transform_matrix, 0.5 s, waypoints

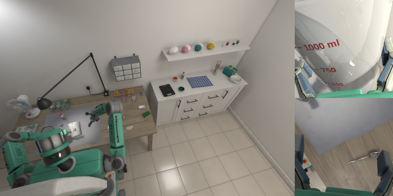R 528 -37 154, 20 37 -91, 77 -63 -9, 116. L 530 186 56, 22 -94 -26, -39 -33 86, 109. Base. Camera -252 -450 1316, 63 -13 -76, -22 -97 -1
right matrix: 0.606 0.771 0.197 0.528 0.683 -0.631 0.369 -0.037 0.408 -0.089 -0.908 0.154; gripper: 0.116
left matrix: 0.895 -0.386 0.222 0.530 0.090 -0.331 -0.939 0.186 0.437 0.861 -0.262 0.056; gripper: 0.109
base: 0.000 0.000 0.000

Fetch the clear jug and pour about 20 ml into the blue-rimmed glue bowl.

right matrix: 0.606 0.771 0.197 0.528 0.682 -0.631 0.370 -0.037 0.409 -0.090 -0.908 0.155
left matrix: 0.895 -0.386 0.222 0.530 0.091 -0.330 -0.939 0.186 0.436 0.861 -0.261 0.057; gripper: 0.090
